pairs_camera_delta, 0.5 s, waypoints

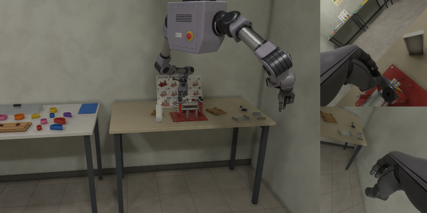R 680 9 1479, 0 94 34, 55 -28 79, 36, tips 15 21 125, 23 72 126, 5 72 125, -11 40 66, -27 38 59. L 162 -55 2100, 0 94 33, 13 -33 93, 17, tips 17 -31 124, 22 -63 125, 5 -62 125, -12 -43 56, -28 -40 51. Base. Camera 822, 0 -94 -34

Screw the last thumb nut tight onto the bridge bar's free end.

R: position x=+0 y=+0 z=+0 thumb thumb_x=+0 thumb_y=+0 thumb_z=+0 index index_x=+0 index_y=+0 index_z=+0 middle middle_x=+0 middle_y=+0 middle_z=+0 ring ring_x=+0 ring_y=+0 ring_z=+0 little little_x=+0 little_y=+0 little_z=+0 | L: position x=-1 y=-1 z=+0 rotation rx=+0.3 ry=-3.4 rz=-0.9 grip=+4 thumb thumb_x=+0 thumb_y=+2 thumb_z=+0 index index_x=+0 index_y=-2 index_z=+0 middle middle_x=+0 middle_y=-2 middle_z=+0 ring ring_x=+0 ring_y=+2 ring_z=+0 little little_x=+0 little_y=+0 little_z=+0 | base forward=+0 left=+0 turn_left=+0.0
